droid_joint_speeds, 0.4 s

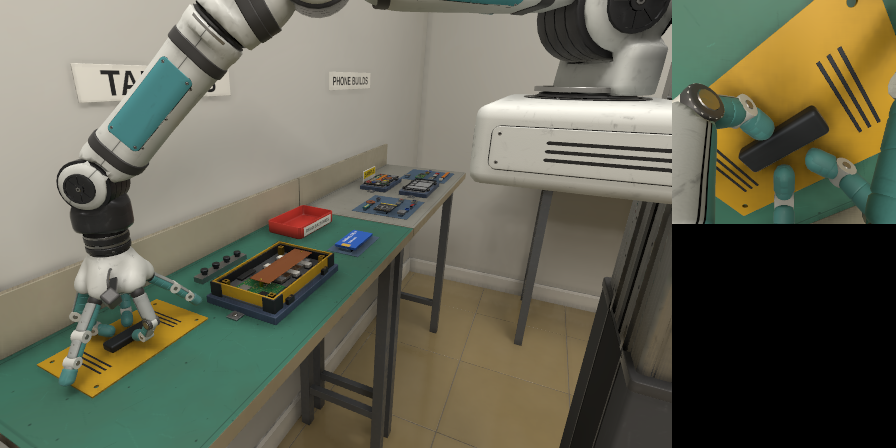R joints -28 77 59 0 45 29, 645 318 12, 0 0 -100, 100 -1 0, 36, tips 0 -26 133, 112 -37 130, 15 21 132, -15 21 133, -112 -36 130. Torso joints 866. Base. Camera 105 640 401, 43 -83 -35, -89 -46 1

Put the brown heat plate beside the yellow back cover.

[0.02, -0.38, 0.36, 0.00, 0.02, -0.02, 0.74, 0.000, -0.010, 0.002, 0.000, 0.000, 0.000, 0.007, 0.007, 0.000, -0.005, 0.007, 0.000, 0.000, 0.000, 0.000, 0.000, 0.000, 0.000, 0.000]
